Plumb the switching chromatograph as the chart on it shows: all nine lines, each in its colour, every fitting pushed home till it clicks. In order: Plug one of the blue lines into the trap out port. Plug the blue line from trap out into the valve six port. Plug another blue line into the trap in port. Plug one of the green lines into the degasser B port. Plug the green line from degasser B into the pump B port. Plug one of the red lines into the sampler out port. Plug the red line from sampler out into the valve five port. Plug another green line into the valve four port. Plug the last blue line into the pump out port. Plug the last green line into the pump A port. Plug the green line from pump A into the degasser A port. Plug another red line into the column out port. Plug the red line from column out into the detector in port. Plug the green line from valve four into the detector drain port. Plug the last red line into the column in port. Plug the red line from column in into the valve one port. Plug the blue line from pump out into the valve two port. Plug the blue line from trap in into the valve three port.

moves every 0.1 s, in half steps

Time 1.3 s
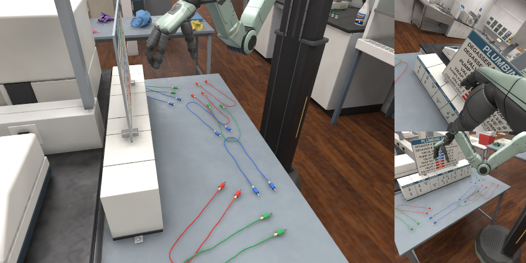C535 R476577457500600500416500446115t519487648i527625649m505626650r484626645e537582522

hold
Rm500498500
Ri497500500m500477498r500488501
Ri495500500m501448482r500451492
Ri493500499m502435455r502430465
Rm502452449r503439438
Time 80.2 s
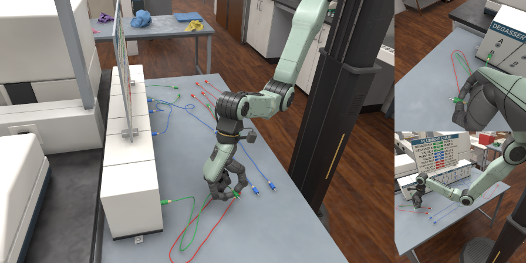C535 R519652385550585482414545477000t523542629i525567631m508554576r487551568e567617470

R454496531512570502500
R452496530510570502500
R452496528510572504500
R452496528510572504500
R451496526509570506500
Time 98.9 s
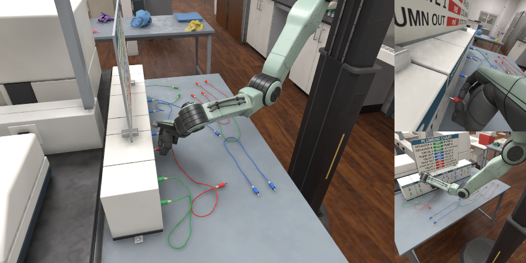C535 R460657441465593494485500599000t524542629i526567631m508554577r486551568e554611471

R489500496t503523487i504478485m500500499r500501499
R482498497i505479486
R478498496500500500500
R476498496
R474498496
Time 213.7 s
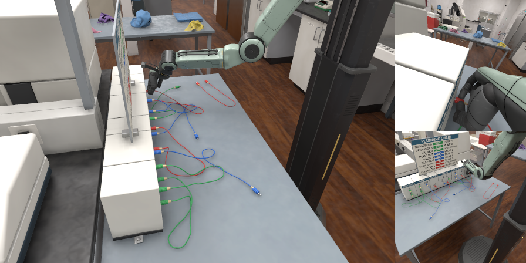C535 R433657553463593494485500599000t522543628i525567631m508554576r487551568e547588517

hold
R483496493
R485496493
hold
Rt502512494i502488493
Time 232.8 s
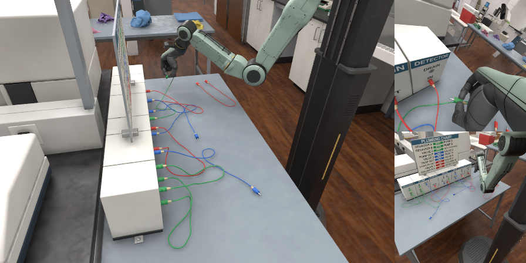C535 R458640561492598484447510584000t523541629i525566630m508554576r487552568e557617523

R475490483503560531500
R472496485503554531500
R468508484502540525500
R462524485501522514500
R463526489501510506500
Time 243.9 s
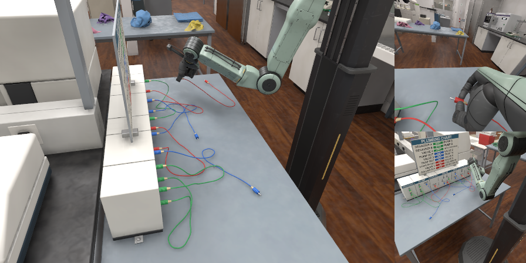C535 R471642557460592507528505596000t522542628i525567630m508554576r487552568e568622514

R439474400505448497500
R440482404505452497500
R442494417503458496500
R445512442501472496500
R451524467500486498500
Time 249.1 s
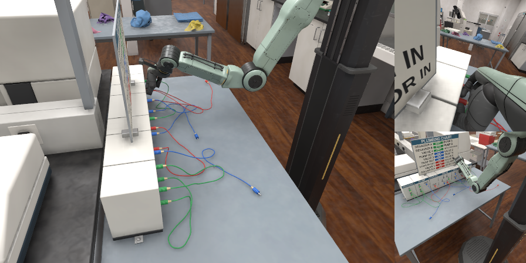C535 R437643528462592495485500599007t520539628i523576630m508553583r487548575e550615507

R500500500t502499501i500502500m500499506r500500505
R502500500i500501500m500499505r500500504
R506500501t502499500i500499500m500500503
R510494502t501503499i500498499r500500501
R519480505t501507497i501494497m500500498r500501497
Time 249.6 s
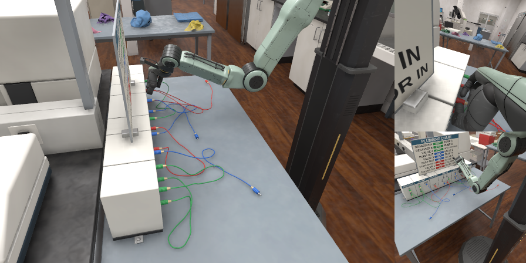C535 R438642528462592494484499599006t522539628i524576630m508553589r487548579e551615508

R529466507t501509497i502492497r500500496
R544458516498504500500t501504498i501495498r500500498
R556458528498508500500t499496501i499502501m500500501r500499502
R568476551498518502500t499491503i499506503m500500503r500500503
R579498571497530504500r500500503
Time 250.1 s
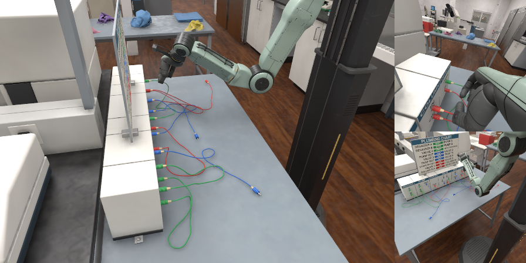C535 R453633537460592497494501600005t522539628i524575630m508552589r487548579e558618510

R583514582495536503500
R585520584495538503500
R584524586497540504500
R584526586500542502500
R582528586500544500500
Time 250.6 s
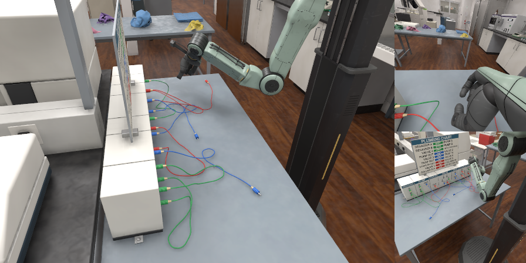C535 R473638558457590507526505596008t522537629i524576631m508552589r487548580e571623514

R582528586498546498500
R582530588499546496500
R580532587501546496500
R578534585501548494500
R578534585501548494500
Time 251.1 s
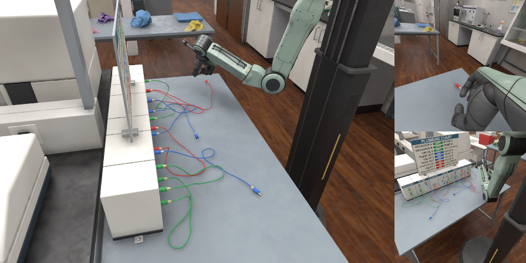C535 R496646582465591523564505577008t522537629i524576631m508552589r487548580e576623517

R577536583501546492500
R572538574502544490500
R555546555501534492500
R534550535501522496500
R517540517
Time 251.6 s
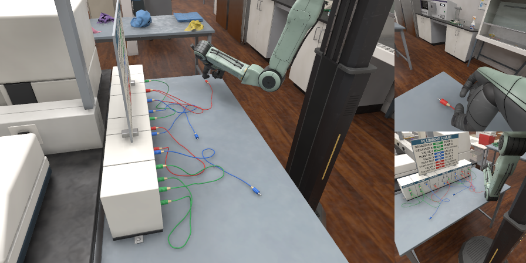C535 R513658599479593532586501552008t522537629i524576631m508552589r487548580e574623522

R505526505500504498500
R502512498
R500504500
hold
R500500500
R500500502
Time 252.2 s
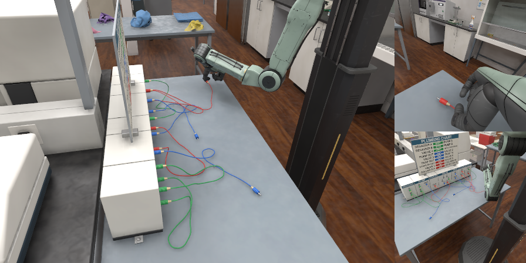C535 R513661600481593532587501550008t522537629i524576631m508552589r487548580e574623522

R494502511500504500500
R486506522500510500500
R480514535500514500500
R479526541500516498500
R485534530500512498500
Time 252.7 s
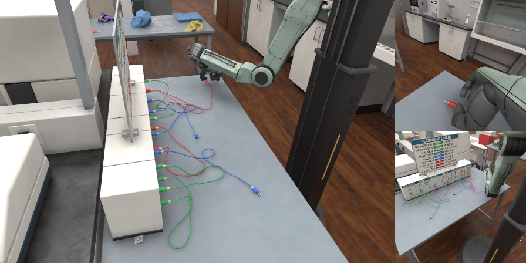C535 R510665607485593534591500541008t522537629i524576631m508552589r487548580e566620528

R492536513
R499528504
R500514500t500502500i500498500
R500506500t500506500i500495500
R500504500t500505500
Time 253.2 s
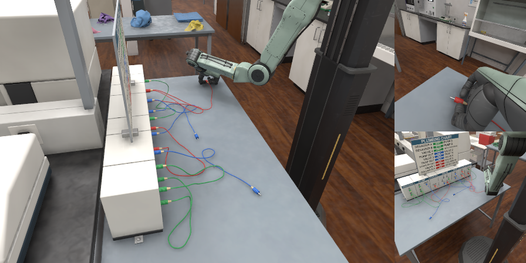C535 R509671609486593535592500539005t523539629i524574631m508552589r487548580e564619529

Ri500495500
Ri500495500
Rt499501500i500499500
Rt499499499i500499499
Rt500501498i501497498m500500497r500500497
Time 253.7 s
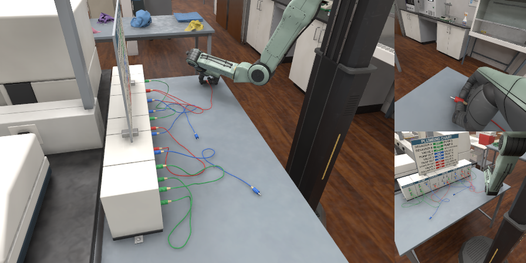C535 R509671609485593534592500540001t523541628i524570631m508552589r487548580e564619529

Rt500504498i501494497m500500496r500500496
Rt500505498i501494497
R500496500t501507498i501494497m500500496r500500496
R500490500t501505498i501496498m500500496
R500478500t501504499i501496499m500500496r500500497
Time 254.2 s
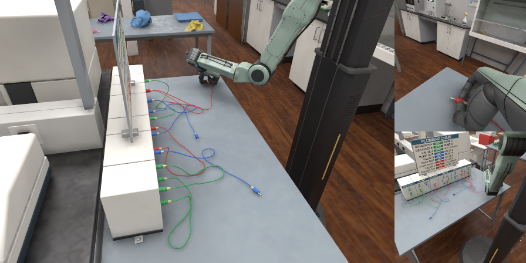C535 R509670609486593534592500540000t523542627i525568630m508553584r487548575e564619529

R500468498t500503499i500497499m500500496r500501497
R496454489502496502500m500500496r500501497
R490448474502492502500r500501497
R482456442501486504500m500501497r500501497
R473468414503478505500t501505498i501495498
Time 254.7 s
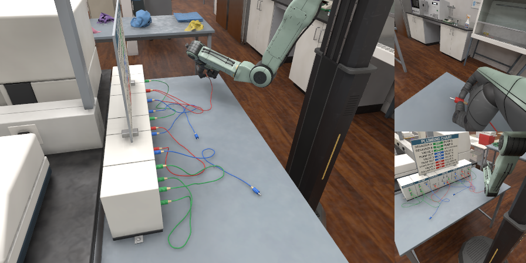C535 R506658602481592534589501545000t522542628i524568630m508553578r487550570e567620526

R470476395503470507500m500501498r500501498
R471482387503468507500t501507498i501494497r499502499
R474486386501466504500t501507497i501493496
R474486384501466504500t501508497i501492496
R474488384499464504500t501508496
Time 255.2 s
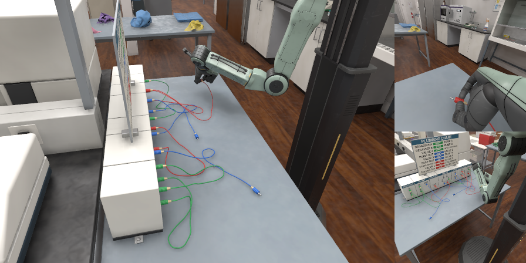C535 R499653575469590530574503567000t523542628i525568630m508554576r486552568e579624514

R474488384497464504500t502509496i502491496
R472488383498464502500
R472490383498464500500
R470490385498464500500
R468490385498464502500
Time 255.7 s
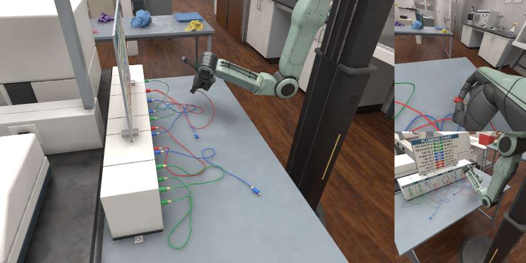C535 R490649540459590517546504589000t523542628i525567631m508554576r486552568e585625510

R468490385498464500500
R468492385498466498500
R466492384498468498500
R466494384498470498500
R466494382499470496500
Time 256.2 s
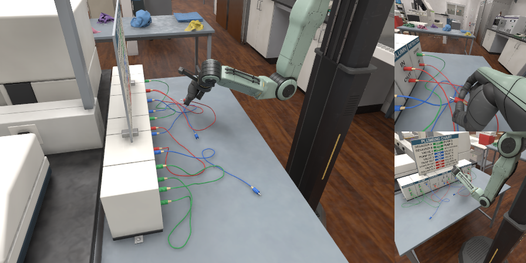C535 R482647511457590506520503598000t523542628i525567631m508554576r486552568e580624505

R466494382501472496500
R466494382501472496500
R468496383501474494500
R469500389501476492500
R468506403501480494500
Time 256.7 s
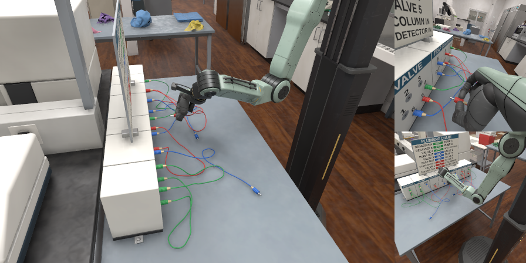C535 R474646479461592498495500600000t523542628i525567631m508554576r486552568e569620493

R463518433501486496500
R460528460
R469524482
R481516495
R490508498
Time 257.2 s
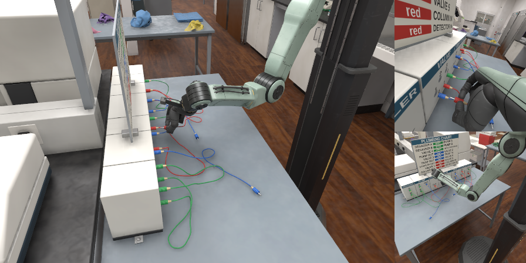C535 R465651466464593496487500599000t523542628i525567631m508554576r486552568e562617487

Rt501507497i500494497m500500499r500500499
Rt501504498i500496498
hold
hold
Rm500500501
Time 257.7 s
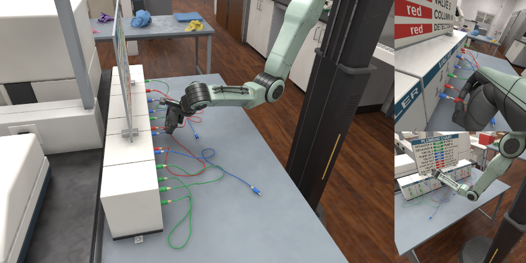C535 R464652466464593495487500599000t523542628i524568631m508554575r486552567e562617487

hold
R494500499500498500500
R486500498
R474498495500496498500
R467498492500494498500
R471498493
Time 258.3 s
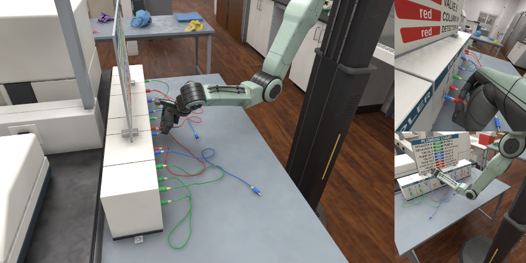C535 R459652465465593495484500599000t523542628i524568631m508554576r486552567e558615486

R478500496r500500501
R484500497t501504499
R490500498
R492498499
R494498499
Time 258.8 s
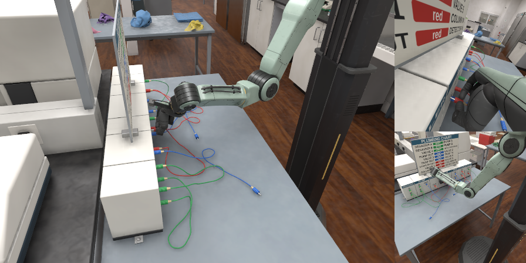C535 R455652464465593494484500599000t523542629i525567631m508554576r486552568e555613484

hold
Rt501506498i501495498
Rt501507497i501494497
Rt501508497i501493497
Rt502510495i502491495
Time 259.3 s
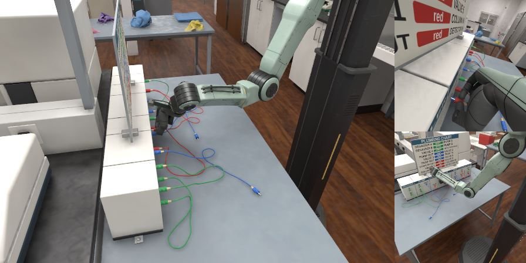C535 R455652464465593494484500599000t523542629i524568631m508554576r486552568e555613484

R498498500500496500500t502516492i503485491m500500501r501499501
R498498500500492500500t504523487i505479486
R494498499
R489498496i504477485m500500499r500500499
R483500495t504523486i505478485
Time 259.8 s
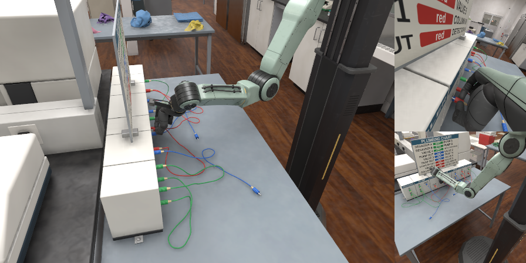C535 R454651463465593493480500598000t523543629i524568631m508554577r487551568e555614485

R479498494
R479498494
R475498493
R477498494
Rt504522487r500501500
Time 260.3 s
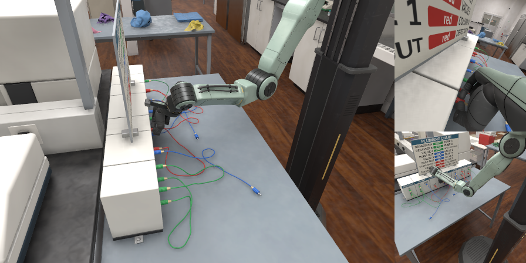C535 R452651463465594493481500598000t521544628i524568631m508554576r487551568e553612483

hold
hold
Rt503514493i503486492
Rt501502499i501497499
Rt501499500i499500500r500499500
R491500496i499501500
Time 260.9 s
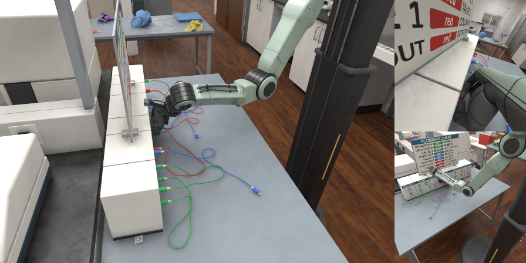C535 R451651463465593493481500598000t520543628i525568632m508554576r487552568e552612483

Rt501499500
Rt500498500i500502500
Rt500495500i499505500
Rt501494500i499508499m500499505r500499505
Rt501496500m500500507r500497507
Rt501500500i499507500m500501508r500497508
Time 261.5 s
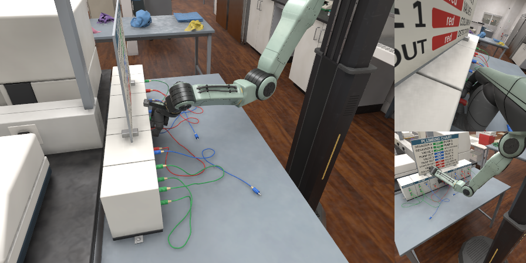C535 R451651462465593493481500598006t522537628i524573630m508553578r487550570e552612483

Rt501499500m500500510r500499508
R500498500t501503499i500497499m500499506r500500504
R504498501t502507497i502491497m500499500r500501499
R506498501t502512495i503486495m500500496
R512492502i502489496m500500496r500500496
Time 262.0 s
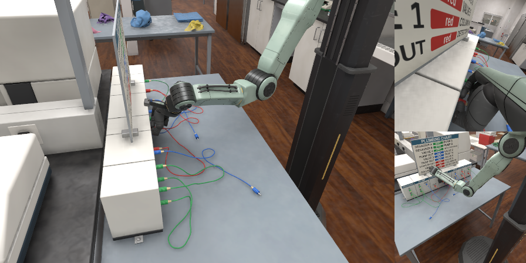C535 R451651462465593493480500598000t523542626i525571628m508553586r487549576e553612483

R520478503t501507498i501493498m500500496r500500497
R532464506500498500500t500503499i500496498m500500499r500500499
R544456504498494500500t499494503i499507503m500500502r500500503
R556458492496484499500t499490504i498510504m500499504r500500505
R568474473494464499500i498509503m500499504
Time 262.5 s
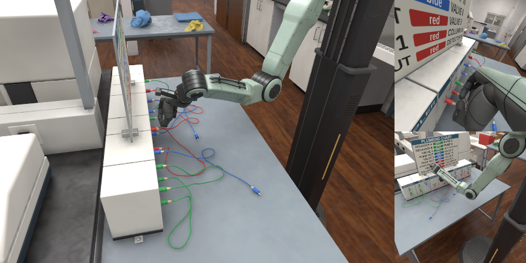C535 R461642462465593489474502597000t523542627i525571629m508552585r487549577e560616486

R577492457492446497500m500500504r500500503
R587502446492436497500t500498501
R592508441492430497500
R594512441494428497500t500499500
R596516440496428497500
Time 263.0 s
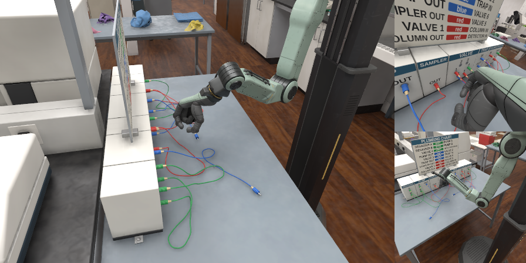C535 R485642447481593468425507566008t523537629i524576630m508552589r487549580e581624499

R597518436498428500500
R595518434500428500500
R593520433500428502500
R593522433498430502500
R593524431497432504500
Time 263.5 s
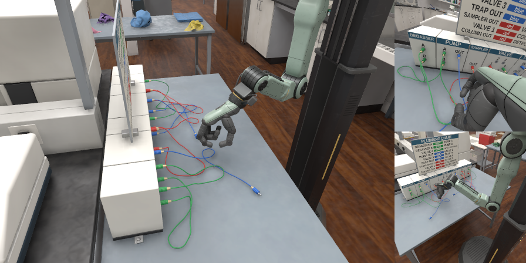C535 R509646431501593464401506512008t523537629i524576630m508552589r487549580e595625511

R591526431497432506500
R591530435495436505500
R581536445495446503500
R556544461496462501500
R532546477496478501500
